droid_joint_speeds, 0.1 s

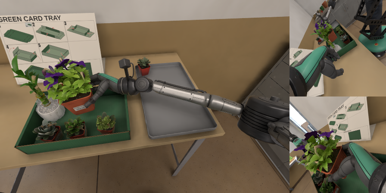R joints 63 30 -75 91 104 -16 34, 510 133 926, -29 91 -31, 95 30 -1, 96, tips 14 -14 122, 20 103 125, 3 91 126, -12 91 122, -28 91 109. L joints 70 61 -38 53 105 -111 -96, 483 471 963, 0 -7 -100, 2 100 -7, 37, tips 15 -21 124, 21 -73 126, 4 -73 125, -12 -73 121, -27 -75 109. Torso joints 233. Base. Head -10 40. Camera 143 -14 1282, 66 -13 -74, -17 -98 2

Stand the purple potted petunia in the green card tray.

[-0.38, -0.28, 0.28, -0.35, 0.23, -0.24, -0.66, 0.16, -0.012, -0.010, 0.000, -0.002, -0.015, -0.005, 0.000, 0.000, 0.000, 0.000, 0.000, 0.000, 0.000, 0.000, 0.000, -0.01, 0.01, 0.00, 0.02, 0.01, 0.01, 0.01, 0.61, 0.000, 0.000, 0.000, 0.000, 0.000, 0.000, 0.000, 0.000, 0.000, 0.000, 0.000, 0.000, 0.000, 0.000, 0.000, 0.000, 0.000, 0.000, 0.00, 0.00, 0.00]
